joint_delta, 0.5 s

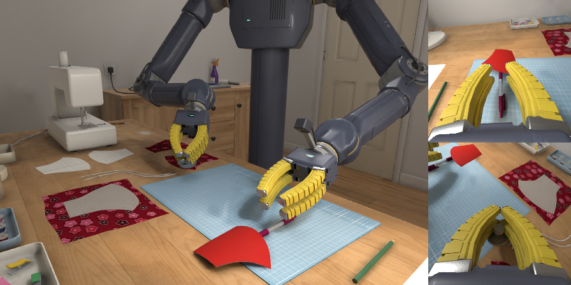R joints 28 26 -61 104 12 -70 -102, 625 -81 62, 80 17 -58, 21 -98 0, 0. L joints 39 30 -62 68 -28 -8 -95, 786 176 58, 85 -42 -31, -44 -90 0, 25. Camera 1312 265 311, -90 -35 -26, -36 93 0

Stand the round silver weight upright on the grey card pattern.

R516508508517534479493501 L500500500500500500500499
